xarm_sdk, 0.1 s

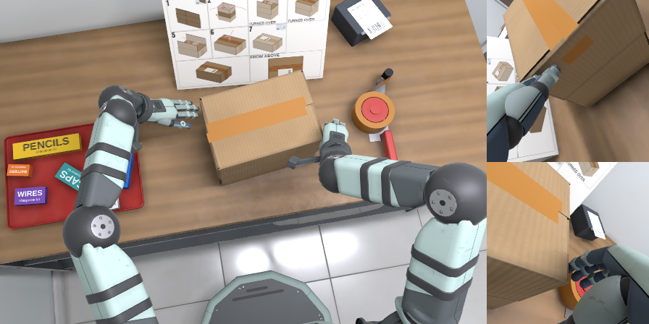R 508 -196 182, 1 0 -100, 91 -41 1, 70, tips 12 -2 104, 18 80 105, 4 80 105, -10 81 102. L 624 176 174, -5 17 -98, -27 95 18, 25, tips 46 -87 63, 23 -121 81, 5 -129 85, -14 -120 84. Base. Camera 231 59 1222, 25 -5 -97, -18 -98 1
right.set_servo_cartesian([507.9, -195.5, 182.1, 179.5, 0.0, 65.6])
right.set_gripper_position(740)
right.move_thumb(12.1, -2.5, 104.0)
right.move_index(18.1, 80.2, 105.3)
right.move_middle(3.6, 80.3, 104.9)
right.move_ring(-10.5, 80.8, 102.3)
left.set_servo_cartesian([623.7, 175.7, 174.4, 169.6, -0.3, -164.1])
left.set_gripper_position(265)
left.move_thumb(46.4, -87.1, 62.8)
left.move_index(22.6, -120.6, 81.3)
left.move_middle(4.8, -129.1, 84.9)
left.move_ring(-14.4, -120.1, 84.1)
base.move(0.0, 0.0, 0.0)

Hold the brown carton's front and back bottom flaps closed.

right.set_servo_cartesian([505.3, -196.9, 212.0, 179.6, 0.1, 65.7])
right.set_gripper_position(738)
right.move_thumb(12.2, -1.6, 104.0)
right.move_index(17.7, 79.9, 105.5)
right.move_middle(3.6, 80.2, 104.9)
right.move_ring(-10.4, 80.4, 102.2)
left.set_servo_cartesian([623.3, 177.6, 203.9, 169.5, -0.2, -163.9])
left.move_thumb(46.1, -87.6, 62.3)
left.move_index(22.6, -120.2, 81.7)
left.move_middle(4.4, -129.0, 84.9)
left.move_ring(-14.6, -122.3, 81.0)
base.move(0.1, 0.1, 0.0)
